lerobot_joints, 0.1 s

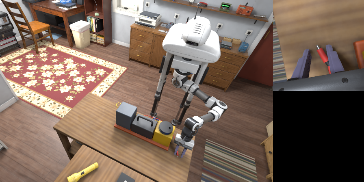R joints -68 85 79 108 106 81 146, 797 118 875, 43 -3 -90, -8 -100 0, 32. Torso joints 547. Base. Camera 1337 -61 1807, -71 -19 -68, -34 94 9
{"j1.pos": -68.0, "j2.pos": 85.3, "j3.pos": 79.2, "j4.pos": 107.8, "j5.pos": 105.7, "j6.pos": 80.9, "j7.pos": 145.7, "grip.pos": 29, "t1.pos": 547.2, "forward.pos": 0.0, "left.pos": 0.0, "turn_left.pos": 0.0}

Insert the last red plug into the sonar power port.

{"j1.pos": -67.6, "j2.pos": 85.1, "j3.pos": 79.5, "j4.pos": 107.7, "j5.pos": 105.6, "j6.pos": 80.8, "j7.pos": 145.6, "grip.pos": 35, "t1.pos": 547.0, "forward.pos": 0.0, "left.pos": -0.1, "turn_left.pos": 0.0}
